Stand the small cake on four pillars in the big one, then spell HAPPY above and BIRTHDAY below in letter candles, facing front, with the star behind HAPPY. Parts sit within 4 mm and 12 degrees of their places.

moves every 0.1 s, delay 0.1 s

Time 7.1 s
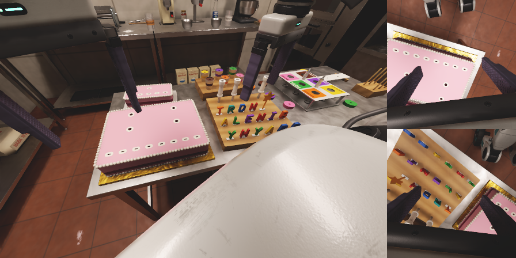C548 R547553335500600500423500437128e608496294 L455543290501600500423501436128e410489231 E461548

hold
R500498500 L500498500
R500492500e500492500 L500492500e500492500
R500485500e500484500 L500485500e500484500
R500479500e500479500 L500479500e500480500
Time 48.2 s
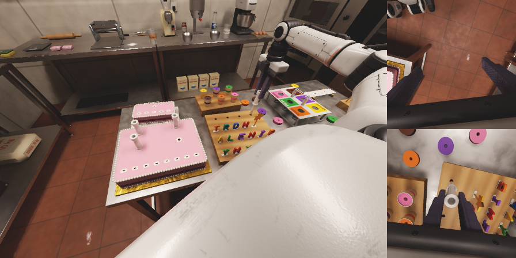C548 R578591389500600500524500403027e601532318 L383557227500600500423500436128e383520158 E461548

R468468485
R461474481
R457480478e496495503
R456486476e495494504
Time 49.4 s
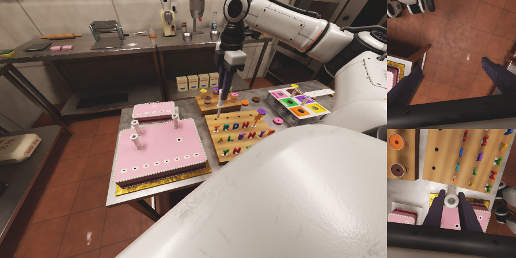C548 R524576360501600500524500403027e590527327 L383558227500600500423500436128e384520158 E461548

R454501475
R454503474
R454505475
R454506475e465492511
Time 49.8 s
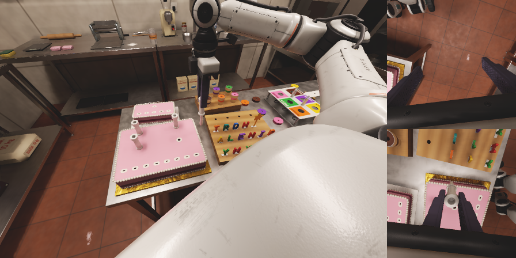C548 R501577347501600500524500403027e573522334 L383557227499600500423500436128e384520158 E461548

R456507476
R459507478
R468506483
R478504489
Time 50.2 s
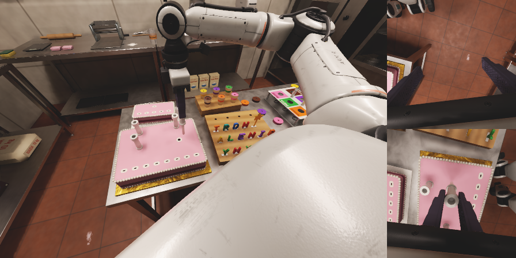C548 R485580338501600500524499403027e561520337 L383558227499600500423500436128e384520158 E461548

R490503494
R498501498
hold
hold
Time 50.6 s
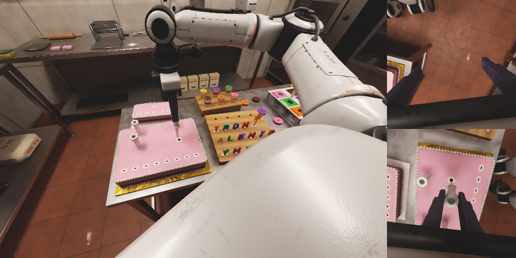C548 R481581336500600500524500403027e556520338 L383557227500600500423500436128e384520158 E461548

R501507501
R503514502
R503516502
R501516501
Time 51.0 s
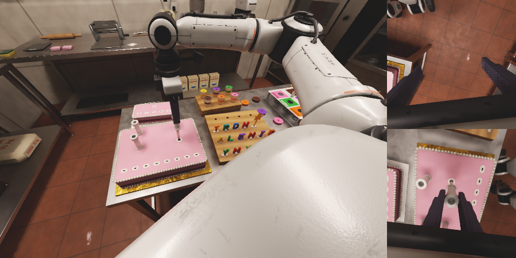C548 R482586337500600500524500403027e557523338 L383557227500600500423500436128e384520158 E461548

R500519500
R500522500e500506501
R500525500e500507501
R500526500e500509501
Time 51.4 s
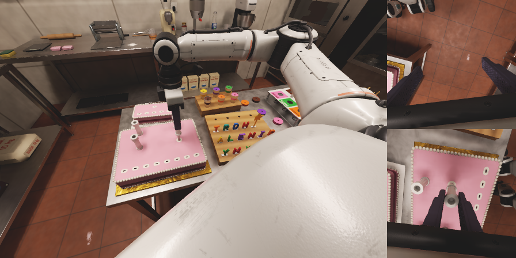C548 R482596337501600500524500403027e556526339 L383558227500600500423500436128e384520158 E461548

R500523500e500507500
R500518500e500505500
R499509500e499504500
R500503500e500502501
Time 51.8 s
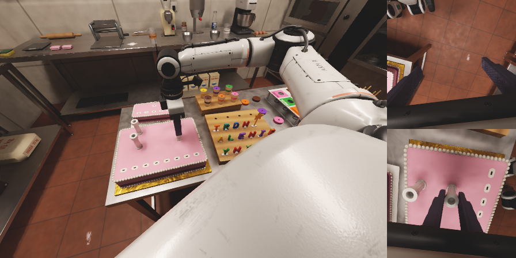C548 R482602337500600500524500403027e556527339 L383557227500600500423500436128e384519158 E461548

hold
R500500500
R500500500500500500523
hold
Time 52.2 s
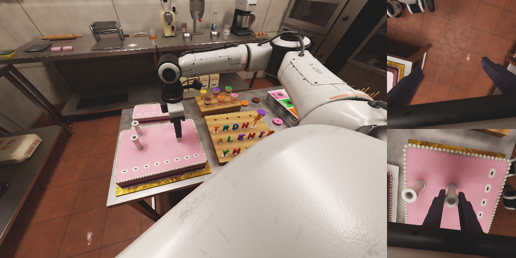C548 R482605337500600500524500403027e556530339 L383559227500600500423500436128e384520157 E461548

hold
hold
hold
hold
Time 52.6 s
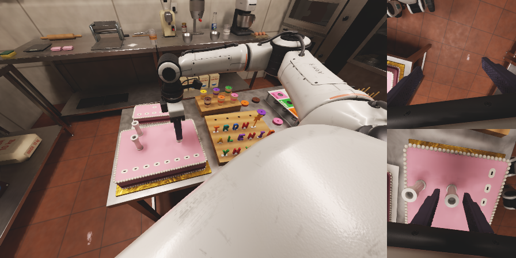C548 R482605337500600500524500403050e556530339 L383559227500600500423500436128e384520157 E461548

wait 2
R500491500
R501480501500501500500
R506469506500504500500
R512464513500507500540
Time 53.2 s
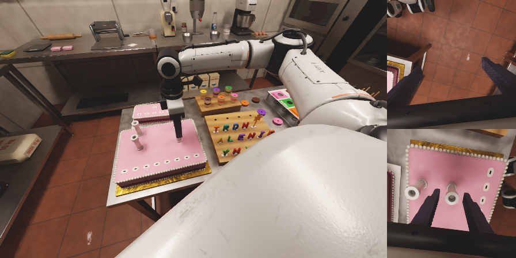C548 R482599337500600500523500403050e558527339 L383559227500600500423500436128e384520157 E461548

R519467523500508500540
R524474531500508500540
R527483537500507500540e520495495
R528492539500505499540e518496495
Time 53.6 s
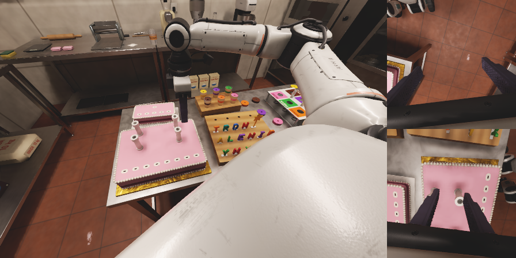C548 R490586346500600500513500401063e564525337 L383559227500600500423500436128e384520158 E461548

R528498539500504499540
R526501537501504499538
R520502529501503500500
R513502519500502500500
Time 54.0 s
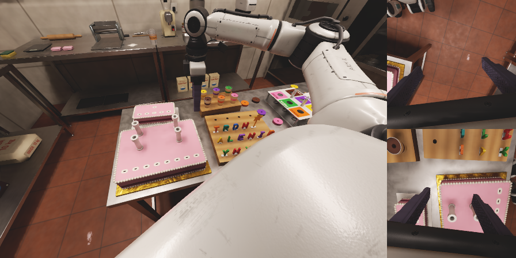C548 R502584363500600499505499400090e571525336 L383559227500600500423500436128e384520157 E461548

R506501510
hold
R500500500
R500500500501500500500
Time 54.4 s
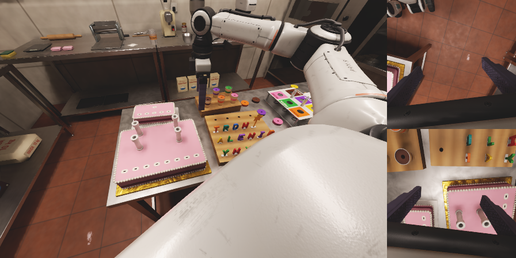C548 R505585369500600499504499400128e572525335 L383559227500600500423500436128e384520157 E461548

R500500500
hold
hold
B500500502
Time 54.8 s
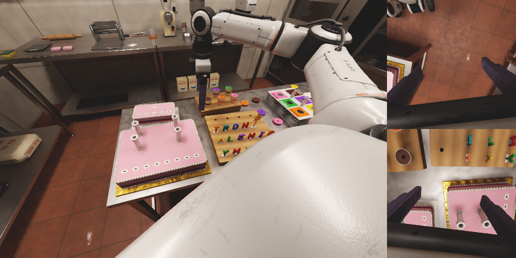C548 R505585369500600500504500400128e572525335 L383559227500600500423500436128e384520157 E461548

B500500508
B500500517
B499500526
R499500500 B499500534
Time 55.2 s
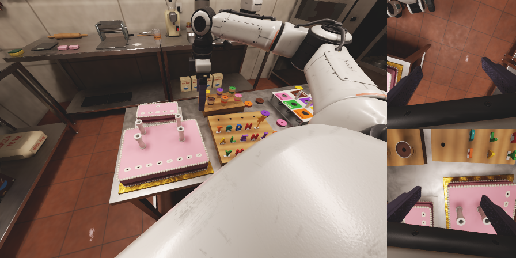C548 R505585369500600500504500400128e572525335 L383559227500600500423500436128e384520157 E461548

R499500499 L500500499 B499500542
B499500549
R499500500 L499500499 B498500556
B498500562
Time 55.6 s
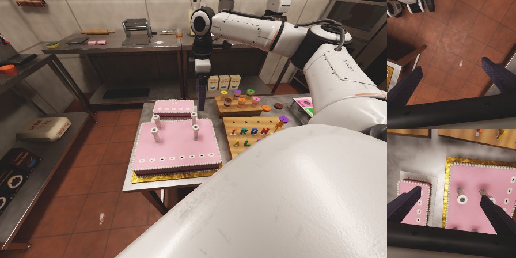C548 R505585368500600500504500400128e574525334 L383559226500600500423500436128e382520160 E461548

L500500499 B498500567
R499500500 B499500572
B499500575
B498500578
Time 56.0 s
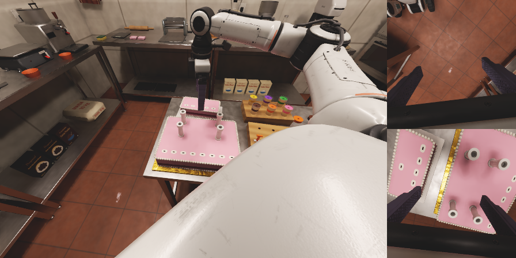C548 R505585369500600500504500400128e575525334 L383559226500600500423500436128e382520161 E461548

B498500580
B498499581
B498499580
B498500578
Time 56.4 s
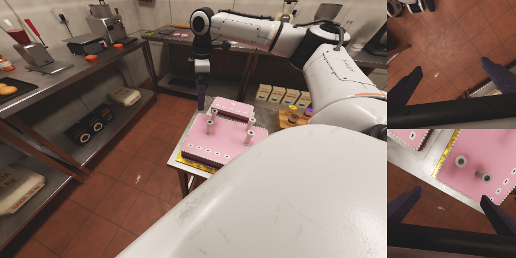C548 R505585369500600500504500400128e571525335 L383559226500600500423500436128e384520157 E461548

B498500576
B498500574
B498500570
B499500564
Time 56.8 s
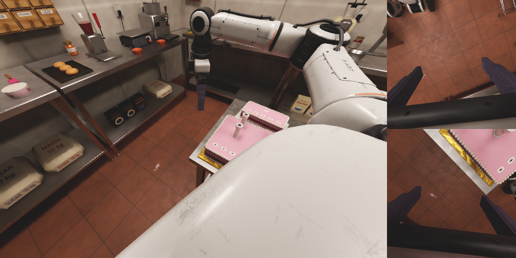C548 R505585369500600500504500400128e571525336 L383559226500600500423500436128e384520157 E461548

B499500558
B499500552
R501500500 B499500546
B499500538
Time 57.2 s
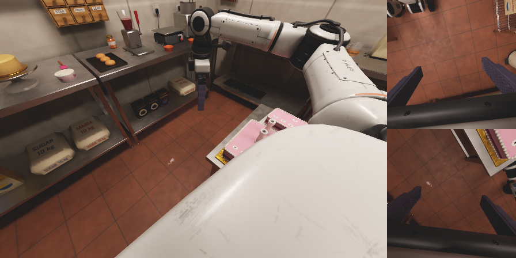C548 R505585369500600500504500400128e572525336 L383559226500600500423500436128e384520157 E461548

L500500501 B499500529
R501500500 B499500521
B500500512
R501500500 L501500501 B500500503
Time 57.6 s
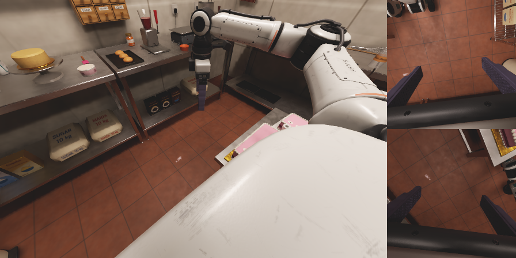C548 R505585369500600500504500400128e572525335 L383559227500600500423500436128e384520157 E461548

B502500493
B505500482
B509500471
R501501501 L499500501 B512500462
